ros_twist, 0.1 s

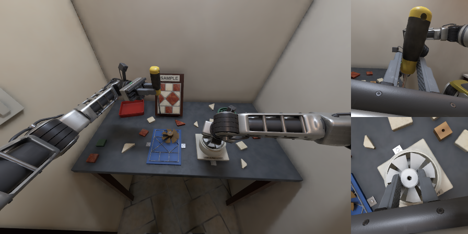R 428 -174 99, 45 -17 -88, -37 -93 0, 30. L 498 74 292, -39 -89 22, -92 40 0, 27. Base. Head 0 45. Camera 121 0 525, 71 0 -71, 0 -100 0

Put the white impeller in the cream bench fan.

right_twist: {linear: {x: 0.004, y: -0.006, z: -0.046}, angular: {x: 0.00, y: 0.00, z: 0.00}}
right_gripper: {position: 0.000}
left_twist: {linear: {x: 0.000, y: 0.000, z: 0.000}, angular: {x: 0.00, y: 0.00, z: 0.00}}
left_gripper: {position: 0.000}
cmd_vel: {linear: {x: 0.000, y: 0.000}, angular: {z: 0.00}}
head: {pan: 0.00, tilt: 0.00}
